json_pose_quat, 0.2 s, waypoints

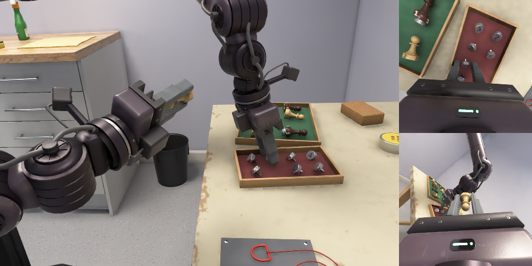R 443 286 195, -13 98 15, 53 -6 85, 26. L 476 481 23, 17 21 -96, 86 -50 4, 29. Camera 803 -10 350, -67 61 -43, 69 72 -5
{"right": {"position": [0.443, 0.286, 0.195], "rotation": [0.251, -0.134, -0.636, -0.717], "gripper": 0.026}, "left": {"position": [0.476, 0.481, 0.023], "rotation": [0.050, -0.858, -0.495, -0.130], "gripper": 0.029}}

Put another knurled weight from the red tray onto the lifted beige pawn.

{"right": {"gripper": 0.000}, "left": {"position": [0.476, 0.481, 0.022], "gripper": 0.000}}
